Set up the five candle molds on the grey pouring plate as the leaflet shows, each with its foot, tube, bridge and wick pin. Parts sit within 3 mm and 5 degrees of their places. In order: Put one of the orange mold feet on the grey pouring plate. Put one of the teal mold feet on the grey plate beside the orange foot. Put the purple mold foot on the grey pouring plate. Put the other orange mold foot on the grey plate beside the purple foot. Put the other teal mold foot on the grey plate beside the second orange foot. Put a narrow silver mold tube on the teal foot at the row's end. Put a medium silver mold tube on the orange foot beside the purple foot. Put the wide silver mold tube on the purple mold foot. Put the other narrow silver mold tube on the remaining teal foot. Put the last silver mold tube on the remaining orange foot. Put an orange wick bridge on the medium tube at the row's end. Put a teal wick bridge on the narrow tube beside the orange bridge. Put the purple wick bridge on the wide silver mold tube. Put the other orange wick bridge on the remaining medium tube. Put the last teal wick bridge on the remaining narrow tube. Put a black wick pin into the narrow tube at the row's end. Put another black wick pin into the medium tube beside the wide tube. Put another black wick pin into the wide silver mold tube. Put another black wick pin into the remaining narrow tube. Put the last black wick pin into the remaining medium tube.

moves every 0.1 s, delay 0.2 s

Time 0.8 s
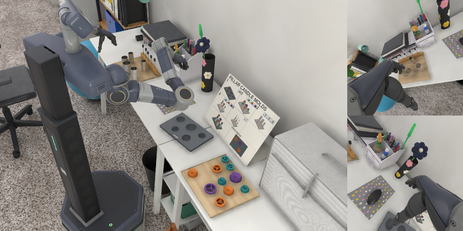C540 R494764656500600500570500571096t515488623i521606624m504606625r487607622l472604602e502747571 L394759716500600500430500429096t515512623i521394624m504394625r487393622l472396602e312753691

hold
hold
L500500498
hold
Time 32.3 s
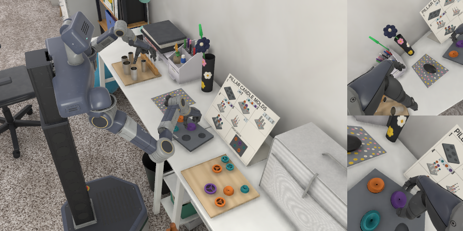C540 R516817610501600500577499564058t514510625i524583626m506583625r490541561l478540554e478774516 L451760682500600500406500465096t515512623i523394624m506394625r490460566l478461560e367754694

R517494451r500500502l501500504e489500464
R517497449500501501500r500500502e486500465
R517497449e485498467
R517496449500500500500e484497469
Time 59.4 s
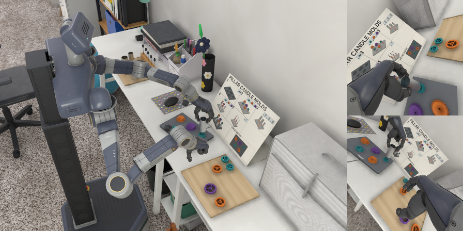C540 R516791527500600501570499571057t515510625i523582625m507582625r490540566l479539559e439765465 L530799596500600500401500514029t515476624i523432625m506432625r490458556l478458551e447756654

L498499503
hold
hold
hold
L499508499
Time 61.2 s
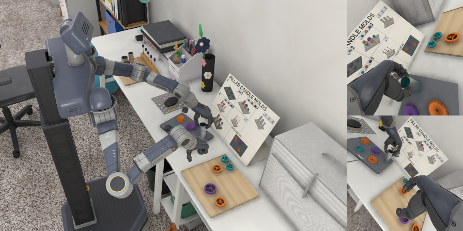C540 R516791527500600501570499571057t515510625i523582625m507582625r490540566l479539559e439765465 L530808596500600500401500513030t515477624i524432625m506432625r490458556l478458551e445761653

Lt500503500i500496500m500496500
L499497500t500508500i500491500m500492500r500501502l500501501
L499488501t500509500i500490500m500490500r501503503l501503503
L498478502500499500500i500492500m500492500r500501506l501502505e504488504
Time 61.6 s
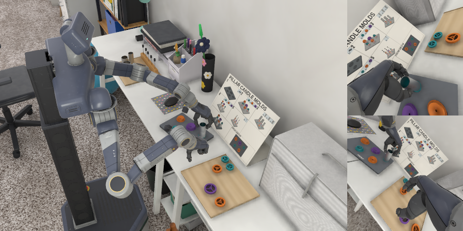C540 R516791527500600501570499571057t515510625i523582625m507582625r490540566l479539559e439765465 L530809596500600500401500513037t515480624i524428626m506428625r490458556l478458551e445761652

L495467507500497500500t500503500r500500504l501501503
L489464515500495500500r500501503l500500502
L479476527500495500500m500499500r500500502l500500502
L470491540500495500500r500500502e477507534
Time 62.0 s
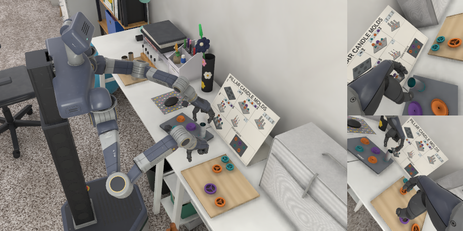C540 R516791527500600501570499571057t515510625i523582625m507582625r490540566l479539559e439765465 L528796599500600500400500508054t515488624i524419626m506419625r490460562l478461555e445756656

L467499545500494500500r500500502e470510536
L466501545500494500500r500500502l501500502e467511533
L466500545500495501500r500500502e465511530
L467500545500495501500e463511527
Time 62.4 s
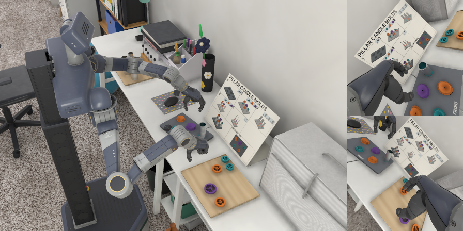C540 R516791527500600501570499571057t515510625i523582625m507582625r490540566l479539559e439765465 L514793617501600500400501499054t515488624i524419626m506419625r490460565l478461558e433760672

L467500544500495501500l500500501e461509525
L467500544500494501500e459509522
L466501545500494501500e457508518
L467500545500495500500e455507515
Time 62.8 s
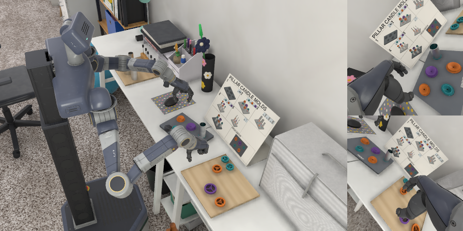C540 R516791527500600501570499571057t515510625i523582625m507582625r490540566l479539559e439765465 L500793637500600500400500491054t515488624i524419626m506419625r490460566l479461559e415765683

L467499544500495500500e455506512
L467500544500495501500e455505509
L467500544500495501500e456505505
L467499544500494500500e456504501
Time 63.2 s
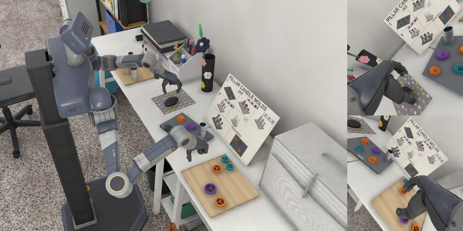C540 R516791527500600501570499571057t515510625i523582625m507582625r490540566l479539559e439765465 L487793654501600500401501484054t515488624i524419626m506419625r490460566l478461559e399768688

L467499544500494500500e457502499
L467500544500495501500e459501496
L467500544500495501500e462500494
L468499544500494500500e465500493
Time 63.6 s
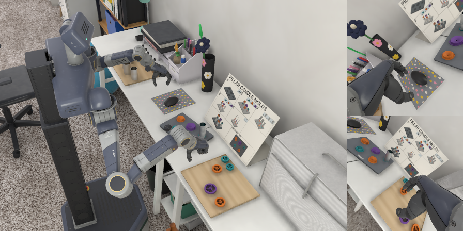C540 R516791527500600501570499571057t515510625i523582625m507582625r490540566l479539559e439765465 L473794674500600500403500476054t515488624i524419626m506419625r490460566l478461559e378770688

L468499544501494500500e468499492
L467499544501494500500e471498491
L467500544500495500500e474497491
L467500544500495501500
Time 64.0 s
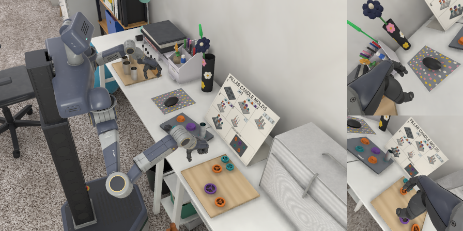C540 R516791527500600501570499571057t515510625i523582625m507582625r490540566l479539559e439766465 L458793694500600500406500467054t515488624i524419626m506419625r490460566l478461559e362770685

L467499544500494501500
L467499544500494500500
L467499544500495500500e486494496
L467500543500495500500e488492498
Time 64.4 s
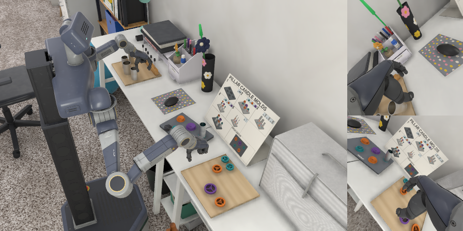C540 R516791527500600501570499571057t515510625i523582625m507582625r490540566l479539559e440765465 L442793716500600500409500458054t515488624i524419626m506419625r490460566l478461559e350769680

L469501541500494500500e492494499
L472504537500494500500e495496499
L482510524501496500500e498500498
L492514510501497500500
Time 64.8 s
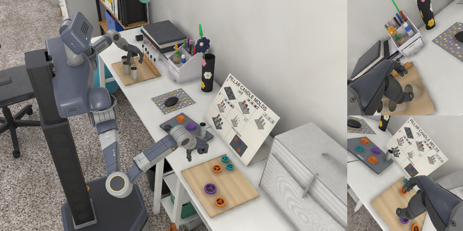C540 R516791527500600501570499571057t515510625i523582625m507582625r490540566l479539559e440765465 L428794735500600499413499451054t515488624i524419626m506419625r490460566l478461559e346766680

L497510502
hold
hold
hold
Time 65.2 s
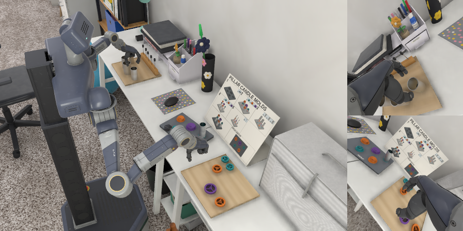C540 R516791527500600501570500571057t515510625i523582625m507582625r490540566l479539559e439765465 L426799737500600500414500448054t515488624i524419626m506419625r490460566l478461559e346768678

hold
hold
L500499498
hold
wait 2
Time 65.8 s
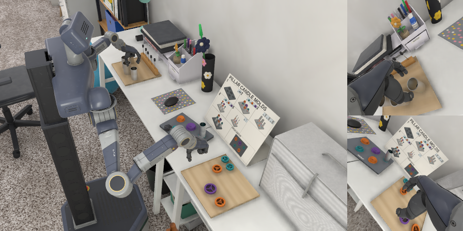C540 R516791527500600501570500571057t515510625i523582625m507582625r490540566l479539559e439765465 L427798737500600500414500448054t515488624i524419626m506419625r490460566l479461559e346768678

L500509500
L501518500
L501520500
L501519500
L500518500
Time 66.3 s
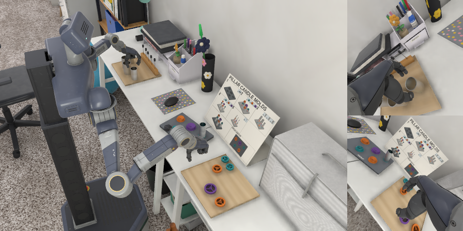C540 R516791527500600501570499571057t515510625i523582625m507582625r490540566l479539559e439765465 L427803737500600500414500448054t515488624i524419626m506419625r490460566l479461559e346770677

L499514500
L499508499
hold
hold
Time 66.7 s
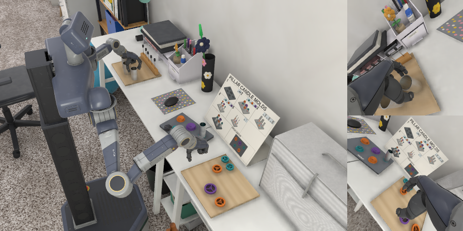C540 R516791527500600501570500571057t515510625i523582625m507582625r490540566l479539559e439765465 L427811737500600500414500449054t515488624i524419626m506419625r490460566l478461559e348774675

hold
L499499500500501500500t500495500i500505500m500505500
hold
Lt500495500i500505500m500505500
L500499499500501500500t500496500i500505500m500505500
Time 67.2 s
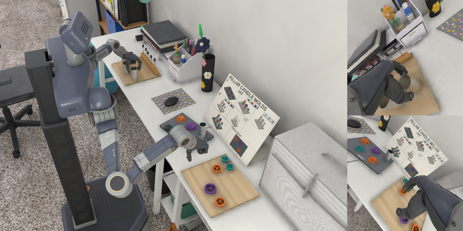C540 R516791527500600501570499571057t515510625i523582625m507582625r490540566l479539559e439765465 L427811737500600500414500449049t515486624i524421626m506421625r490460566l478461559e348774675

Lt500496500i500506500m500505500
Lt500496500i500506500m500505500
Lt500497500i500502500m500501500
L499499500500501500500t501490498i499503499m500503499r500499498l500500499
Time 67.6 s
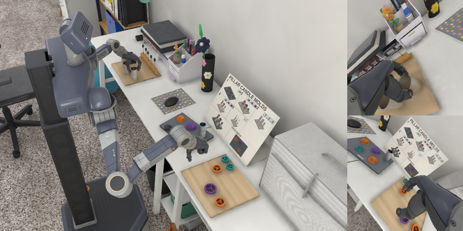C540 R516791527500600501570500571057t515510625i523582625m507582625r490540566l479539559e439765465 L427811737500600500413500450041t515482625i524427626m506426625r490460566l478461559e348773675

Lt501483497i499506498m500506498r500500497l501500497
L499498500501501500500t501482496i499508498m500508497r500500497
L499489499501501500500t501482496i499510498m500510497r500500497l501499497e497493504
L501481495500502500500r500500497
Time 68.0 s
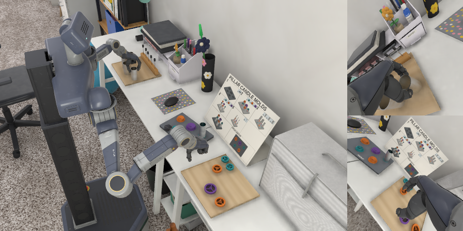C540 R516791527500600501570500571057t515510625i523582625m507582625r490540566l479539559e439765465 L427811737500600500413499451038t515480624i524427625m506427625r490460564l479461557e348773675

L509482481500504500500r500500497l500499498
L519488465500506500500r500500497l500500498
L524493456500507500500e501505497
L525495453500507500500r500499497l500499498e502505498
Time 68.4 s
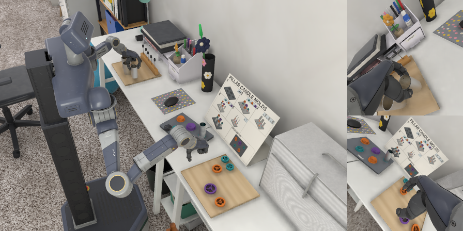C540 R516791527500600500570500571057t515510625i523582625m507582625r490540566l479539559e439765465 L429805734500600500411500454038t515480624i524428625m507427625r490460561l479460555e347771676

L525496452499507500500e505506499
L525496453499507500500e508506501
L525496453500507500500r500499499l500499499e511505502
L525496453500507500500e513505504
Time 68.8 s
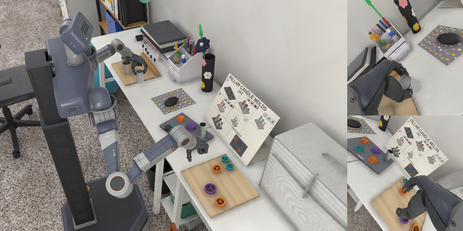C540 R516791527500600501570499571057t515510625i523582625m507582625r490540566l479539559e440765465 L440803714499600500407500464038t515480624i524428625m507427625r490459557l478459552e348774675

L525496453500507499500e516504506
L525496453499507499500r499499499l500500499e520504507
L525496453499507500500e524503509
L525497453500507500500e528502510
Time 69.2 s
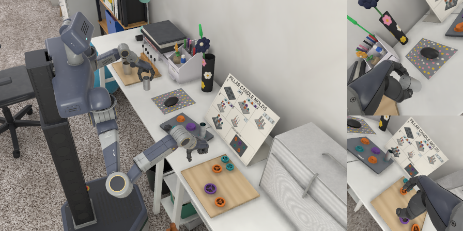C540 R516791527500600501570500571057t515510625i523582625m507582625r490540566l479539559e440765465 L452801693500600501403500474038t515480624i524428625m507427625r490458557l478458551e354776677

L525497453500507500500e531502510
L525496453500507500500e535501509
L525495453500507500500e539500508
L525496453500507499500e542499506
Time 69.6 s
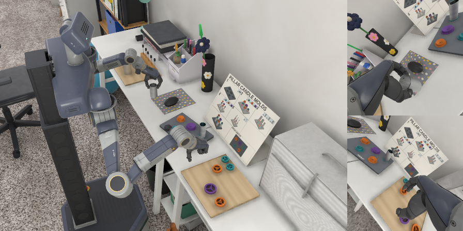C540 R516791527500600501570500571057t515510625i523582625m507582625r490540566l479539559e439765465 L465800669499600500401499486038t515480624i524428625m507427625r490458556l478458551e370777682

L525496453500507499500e544498504
L525496453499507500500e546497500
L525496454499507500500e548495497
L524496454500507499500e548494493
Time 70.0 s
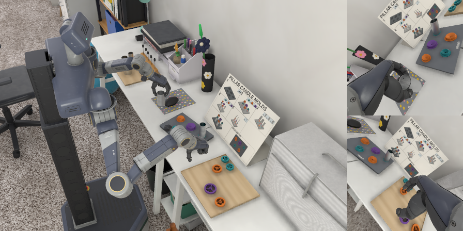C540 R516791527500600501570499571057t515510625i523582625m507582625r490540566l479539559e439766465 L475799651500600501400500495038t515480624i524428625m507427625r490458556l478458551e385776684

L524496453500507499500e548493490
L525496453500507499500e547491486
L525496453500507499500e546490482
L525496454500507499500e544489479
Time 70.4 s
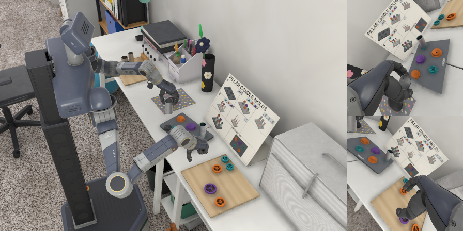C540 R516791527500600501570499571057t515510625i523582625m507582625r490540566l479539559e439765465 L488797627499600500400499507038t515480624i524428625m507427625r490458556l478458551e412773679

L524496454499507500500e541489476
L524496454499507500500e538488474
L523498456500507499500e534488473
L520501461500506499500
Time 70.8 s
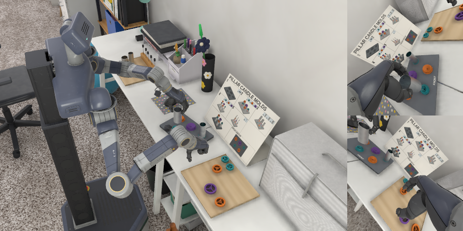C540 R516791527500600501570500571057t515510625i523582625m507582625r490540566l479539559e439765465 L500795606499600500402499518038t515480624i524428625m507427625r490458556l478458551e430767669

L512508475499505499500
L505512490499504499500
L500509499
hold
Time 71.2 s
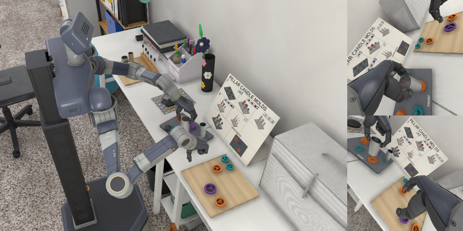C540 R516791527500600501570499571057t515510625i523582625m507582625r490540566l479539559e439765465 L508798592499600500404499527038t515480624i524428625m507427625r490458556l478458551e438766661

L499500501
hold
hold
hold
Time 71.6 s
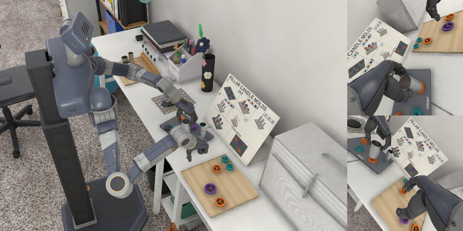C540 R516791527500600501570499571057t515510625i523582625m507582625r490540566l479539559e439765465 L508799592500600500404500528038t515480624i524428625m507427625r490458556l478458551e437767661

L498499502
hold
hold
hold
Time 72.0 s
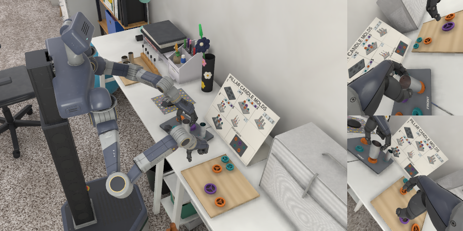C540 R516791527500600501570499571057t515510625i523582625m507582625r490540566l479539559e439765465 L508800592500600500404500527038t515480624i524428625m507427625r490458556l478458551e437767661

L500507501
L501514502
L501515502
L500513501
L499511500
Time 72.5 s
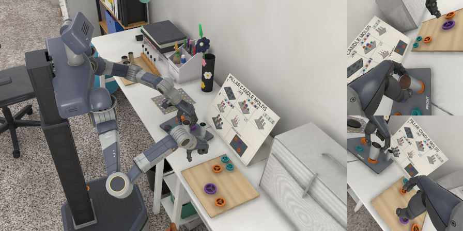C540 R516791527500600501570499571057t515510625i523582625m507582625r490540566l479539559e439765465 L508804592500600500404500528038t515480624i524428625m507427625r490458556l478458551e436769661

L499509500
L498505500
hold
L499499501
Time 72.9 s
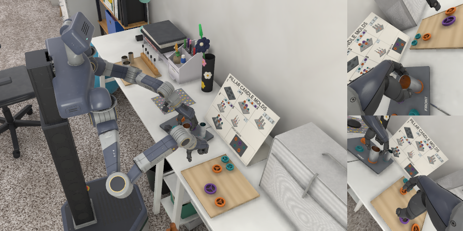C540 R516791527500600501570499571057t515510625i523582625m507582625r490540566l479539559e439765465 L508809592500600500404500528038t515480624i524428625m507427625r490458556l478458551e434771660

hold
Lt501487498i499507499m500507498
Lt500496500i500502500m500502500
L499499500501499500500t500501500i500499500m500499500
Lt500502500i500498500m500498500
Lt500503500i500497500m500497500
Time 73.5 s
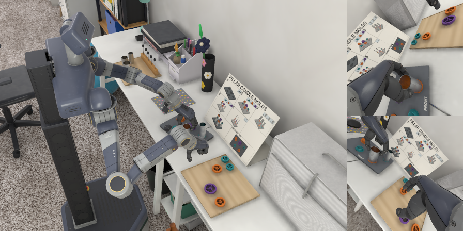C540 R516791527500600501570499571057t515510625i523582625m507582625r490540566l479539559e439765465 L508809592500600501404499527040t515482625i524427626m507426626r490458556l478458551e435771660

L499499501499499499500t500503500i500496500m500496500
L499498501t500510500i500489500m500489500r500500503l501501504e501497502
L498490501500500500500t500508500r500501504l500501503
L498479501r500502507l501502506
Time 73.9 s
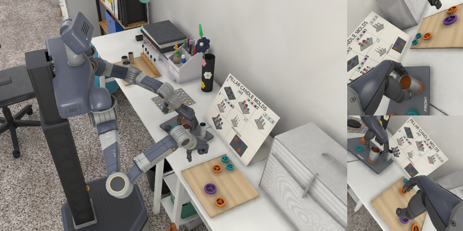C540 R516791527500600501570499571057t515510625i523582625m507582625r490540566l479539559e439765465 L508808592500600500403500526051t515486625i524421626m507420626r490458557l478459551e435770661

L496468504500497500500r500500504l500500503
L492463511500495500500r500500504l500500503
L484475526500494500500i499500500l500500502e491495517
L477491539500494500500r500500502e476504526
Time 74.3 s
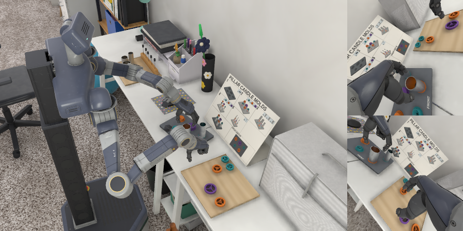C540 R516791527500600501570499571057t515510625i523582625m507582625r490540566l479539559e439765465 L507796595500600501402500522063t515492625i524414626m507414625r490459563l478460557e437766662

L473499545500494500500r500500502e467510528
L472500546500494500500l501500501e464511526
L472499545500494501500r500501501e462510523
L473499545500494501500e460508520
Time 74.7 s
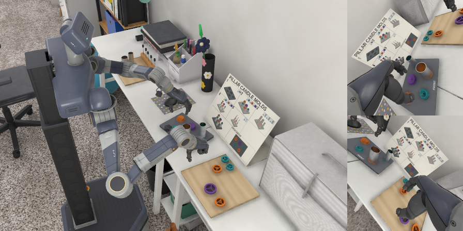C540 R516791527500600501570499571057t515510625i523582625m507582625r490540566l479539559e439766465 L496794613501600500401501513063t515492625i523414626m507414625r490459565l478460558e423769674

L473500545500494500500l500501501e457508518
L473500545500494500500
L473499545501494501500
L473499545501494501500
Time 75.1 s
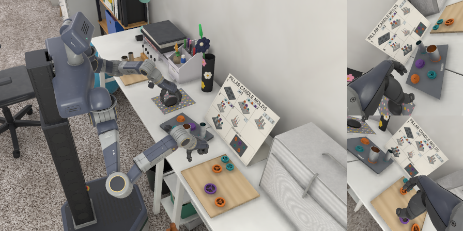C540 R516791527500600501570499571057t515510625i523582625m507582625r490540566l479539559e439766465 L484793633501600500400501503063t515492625i523415626m507414625r490460566l478461560e403774682

L473499545500494500500e455503506
L473499545500494500500e455501503
L473499546500494501500e458501499
L473499545500494501500e460501496
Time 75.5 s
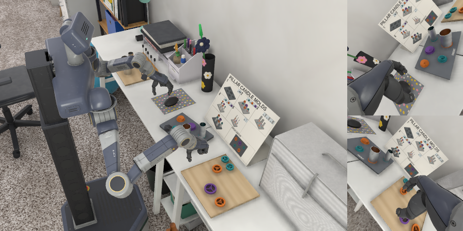C540 R516791527500600501570499571057t515510625i523582625m507582625r490540566l479539559e439765465 L473793653501600500400501494063t515492625i523414626m507414625r490460566l478461560e383776684

L473499545500494500500e463500494
L474499545501494500500e466500493
L474500545501493500500e469499492
L473499545500493500500
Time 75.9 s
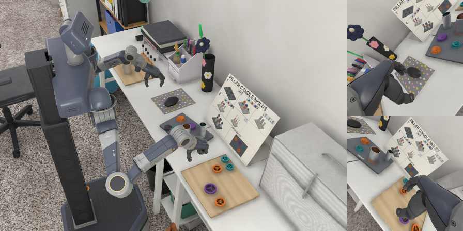C540 R516791527500600501570499571057t515510625i523582625m507582625r490540566l479539559e439765465 L462793671500600500401500486063t515492625i523414626m507414625r490460566l478461560e369776682

L473499545500494500500
L473499545500494500500
L473500545500494501500e482494495
L473499545500494501500e484492498
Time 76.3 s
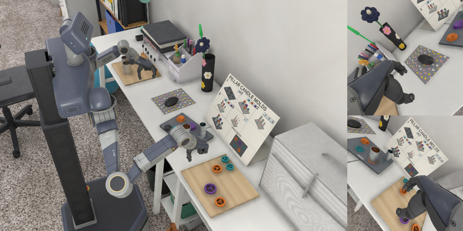C540 R516791527500600501570499571057t515510625i523582625m507582625r490540566l479539559e440765465 L449793694501600500403501475063t515492625i523414626m507414625r490460566l478461560e355776677

L473499544500494500500e487493498
L473499544501494500500e489494499
L473499545501494500500e492493501
L474499545500494500500e494492503
